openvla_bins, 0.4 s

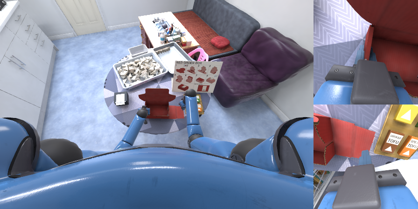R 230 34 913, 0 47 88, 92 -34 18, 0. L -103 43 966, 1 -14 99, 100 2 -1, 14. Base. Head 0 62. Camera 897, 0 -47 -88

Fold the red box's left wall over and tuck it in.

151 137 144 127 155 178 4 128 128 128 128 128 128 25 128 128 128 128 128
